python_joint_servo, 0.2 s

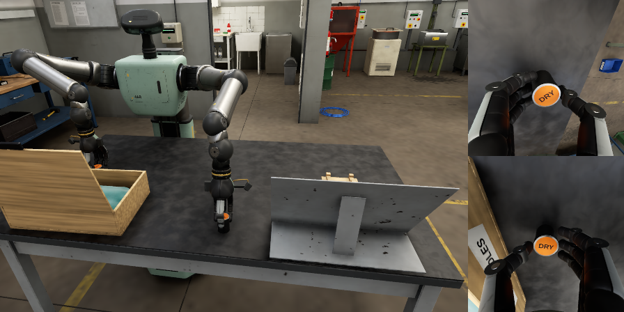R joints 117 31 -120 120 -65 14 -6, 442 -137 55, -3 2 -100, -100 -3 3, 40, tips 0 -29 145, 23 27 147, 0 28 147, -23 27 147. L joints 104 43 -123 58 -61 15 -65, 702 462 39, 25 2 -97, 96 10 25, 38, tips 0 26 144, 23 -23 146, 0 -30 147, -23 -23 146. Torso joints 692. Base. Camera 1438 640 666, -87 -16 -46, -16 99 -3
right.servo_j([2.035, 0.543, -2.091, 2.098, -1.131, 0.240, -0.102])
right.gripper.move(0.040)
right.move_thumb(0.000, -0.029, 0.145)
right.move_index(0.023, 0.027, 0.147)
right.move_middle(0.000, 0.028, 0.147)
right.move_ring(-0.023, 0.027, 0.147)
left.servo_j([1.811, 0.748, -2.148, 1.017, -1.060, 0.266, -1.127])
left.gripper.move(0.038)
left.move_thumb(0.000, 0.026, 0.144)
left.move_index(0.023, -0.023, 0.146)
left.move_middle(0.000, -0.030, 0.147)
left.move_ring(-0.023, -0.023, 0.146)
torso.move(0.692)
base.move(0.000, 0.000, 0.000)

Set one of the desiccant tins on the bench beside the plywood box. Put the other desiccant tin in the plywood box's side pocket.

right.gripper.move(0.022)
right.move_thumb(0.000, -0.015, 0.141)
right.move_index(0.023, 0.021, 0.145)
right.move_middle(0.000, 0.021, 0.145)
right.move_ring(-0.023, 0.021, 0.145)
left.servo_j([1.810, 0.749, -2.148, 1.017, -1.059, 0.265, -1.127])
left.gripper.move(0.022)
left.move_thumb(0.000, 0.016, 0.141)
left.move_index(0.023, -0.019, 0.145)
left.move_middle(0.000, -0.016, 0.144)
left.move_ring(-0.023, -0.021, 0.145)
